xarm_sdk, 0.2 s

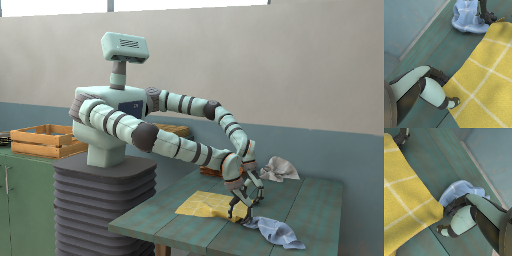R 617 -127 820, -31 -5 -95, 94 15 -31, 32, tips 13 17 104, 18 63 106, 3 61 105. L 608 83 820, -31 -3 -95, -94 18 30, 32, tips 13 -17 104, 18 -62 105, 3 -62 105. Base. Camera 919 -1264 1324, -38 91 -16, 92 39 3
right.set_servo_cartesian([617.1, -127.5, 820.1, -161.7, 0.0, 98.8])
right.set_gripper_position(342)
right.move_thumb(13.0, 17.1, 104.1)
right.move_index(18.5, 63.1, 106.2)
right.move_middle(3.4, 61.2, 105.2)
left.set_servo_cartesian([607.8, 83.5, 819.6, 162.2, -4.6, -99.2])
left.set_gripper_position(342)
left.move_thumb(12.8, -16.7, 104.3)
left.move_index(17.7, -61.6, 105.3)
left.move_middle(3.4, -61.8, 104.8)
base.move(0.0, 0.0, 0.0)

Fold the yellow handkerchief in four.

right.set_servo_cartesian([620.9, -130.3, 820.9, -165.3, -0.1, 98.9])
right.set_gripper_position(346)
right.move_thumb(12.9, 17.1, 103.9)
right.move_index(17.4, 64.0, 106.0)
right.move_middle(3.9, 61.8, 105.0)
left.set_servo_cartesian([616.0, 86.1, 819.5, 165.5, -3.3, -99.4])
left.set_gripper_position(346)
left.move_thumb(12.8, -16.0, 105.0)
left.move_index(17.7, -62.2, 105.4)
left.move_middle(3.2, -61.9, 105.7)
